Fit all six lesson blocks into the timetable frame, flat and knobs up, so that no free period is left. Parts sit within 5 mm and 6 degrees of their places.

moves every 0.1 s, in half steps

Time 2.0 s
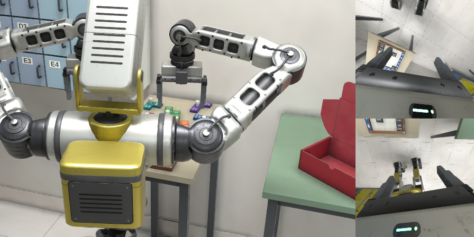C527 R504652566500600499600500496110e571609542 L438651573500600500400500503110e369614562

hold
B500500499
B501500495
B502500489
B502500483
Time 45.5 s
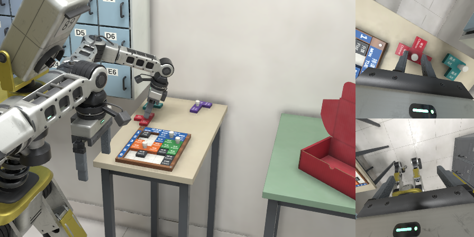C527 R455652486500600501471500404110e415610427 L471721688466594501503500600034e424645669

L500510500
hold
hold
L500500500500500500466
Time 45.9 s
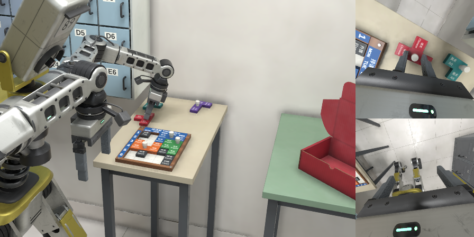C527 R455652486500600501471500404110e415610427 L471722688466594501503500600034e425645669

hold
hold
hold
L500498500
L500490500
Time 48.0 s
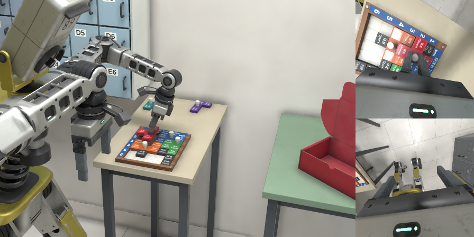C527 R455652486500600501471500404110e415610427 L478715643466594502506500600016e432645669

L500516500
L500508500
hold
hold
L500500500
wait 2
L500502500
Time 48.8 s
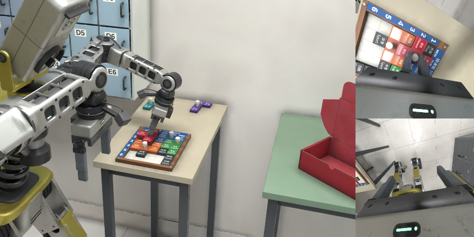C527 R455652486500600501471500404110e415610427 L478716643466594502506500600016e432645669

L502502499
L502504501
L500506500
L500508500
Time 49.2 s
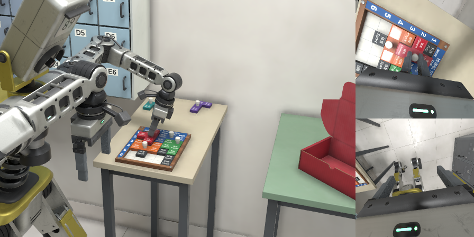C527 R455652486500600501471500404110e415610427 L478717643466594502506500600016e433645669

L500508500
L500510500
L500512500
L500510500
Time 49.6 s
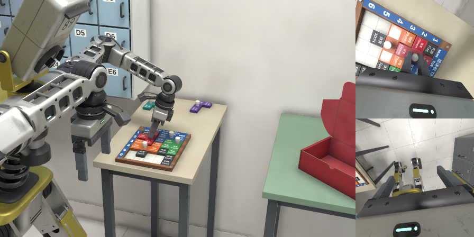C527 R455652486500600501471500404110e415610427 L478720643466594502506500600016e433645668

L500508500
hold
L500502500
hold
hold
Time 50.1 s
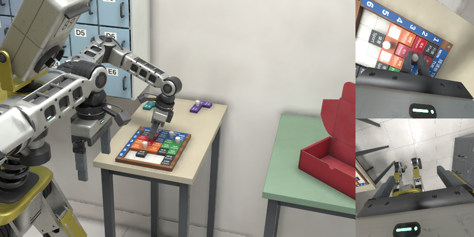C527 R455652486500600501471500404110e415610427 L478721643466594502506500600016e434645668

L500502500500500500510
L500502500500500500507
hold
hold
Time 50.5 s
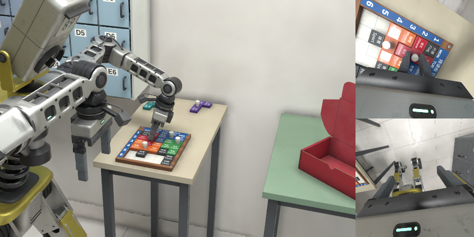C527 R455652486500600501471500404110e415610427 L478721643466594502506500600023e434645668

L500494500
L500486500
L499470504
L500450513501502502500
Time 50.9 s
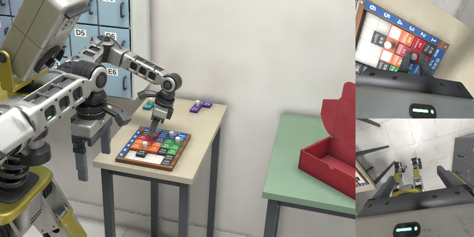C527 R455652486500600501471500404110e415610427 L478716644466594502506500600023e433645669

L498448534502508506500
L495464566501514510500
L493482592502518512511e489502499
L491494605502518514500e494502500
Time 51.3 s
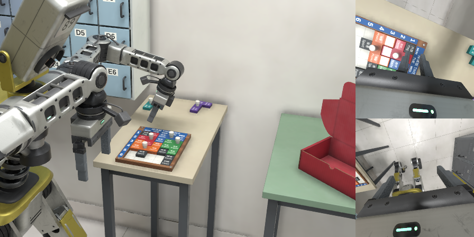C527 R455652486500600501471500404110e415610427 L477709660459591507517500599034e430645669

L490498612502518514500e501504498
L493500613504518513500
L493500613504520513500
L491500614506520513500
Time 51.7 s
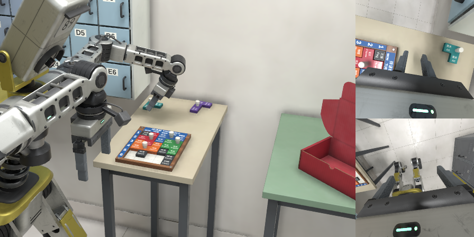C527 R455652486500600501471500404110e415610427 L475709685452586514530501595034e431645669

L493500613505520511500
L495500614505520511500
L495502612508520512500
L493506613508520512500
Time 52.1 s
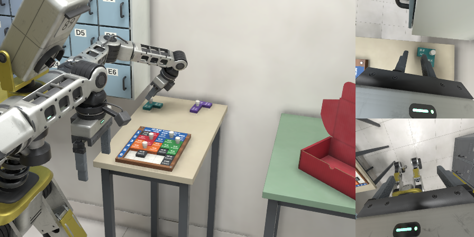C527 R455652486500600501471500404110e415610427 L474709709447581525543501590034e438645668

L495512600507518510500
L497520578507516508500
L501520550506514506500
L501514525
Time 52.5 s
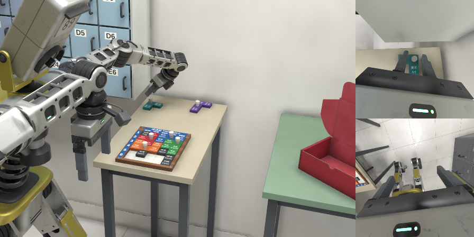C527 R455652486500600501471500404110e415610427 L473713724445577533552501585034e448647664

L502508508
hold
L500502500
hold
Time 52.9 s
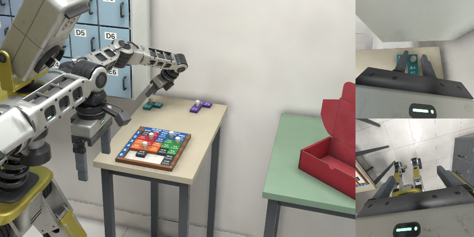C527 R455652486500600501471500404110e415610427 L473713724445577534552500585034e449647664

hold
hold
L500510500
L498522501
L500530500
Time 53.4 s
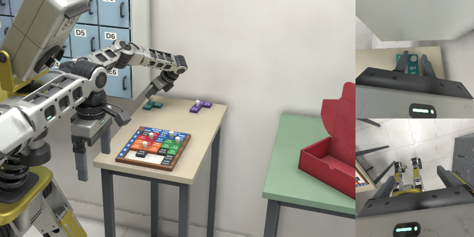C527 R455652486500600501471500404110e415610427 L473716724445577534553500585034e450648664

L501532502
L500526500
L500514500
L500506500
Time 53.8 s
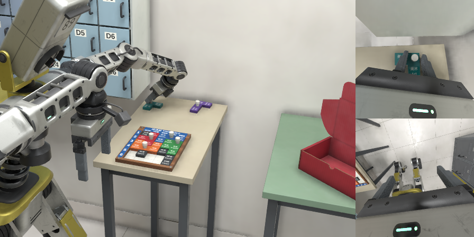C527 R455652486500600501471500404110e415610427 L473721725445576534552500585034e453650662

hold
hold
L502500499500500500466
hold
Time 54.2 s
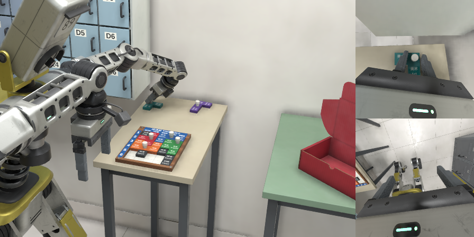C527 R455652486500600501471500404110e415610427 L473721725445577534552500585025e453651662

L500500500
hold
L500498500
L500488500
L499476498500502500500
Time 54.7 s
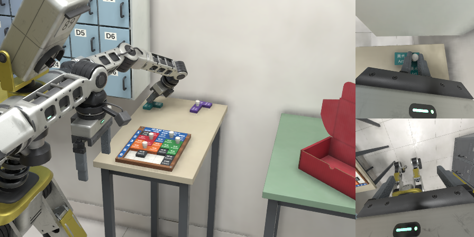C527 R455652486500600501471500404110e415610427 L473720725445577534553500585016e453650662

L500454492500504500500
L501438483500510500500
L505448463500518500500
L509468441500526500500e430488517
